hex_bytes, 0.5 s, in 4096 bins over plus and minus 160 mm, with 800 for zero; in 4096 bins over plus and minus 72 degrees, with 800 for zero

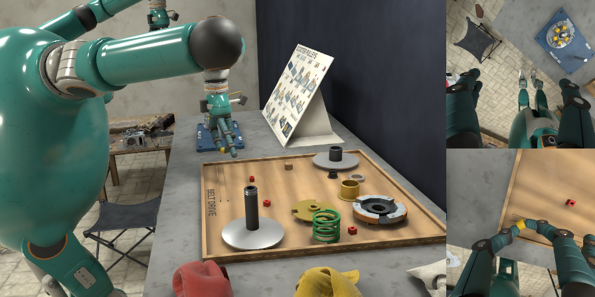R -32 364 1027, 0 100 0, 43 0 -90, 52, tips 0 -10 145, 12 15 146, -12 103 128. L -223 158 1469, 0 100 0, 66 0 -75, 126, tips 0 75 145, 12 -74 147, -12 -74 147. Base. Camera 441, -2 34 94, 100 7 0

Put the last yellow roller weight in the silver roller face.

9A34E07628018065C3B49800800800800800800800800800800800800800800800000800800800800800800800800800800800800
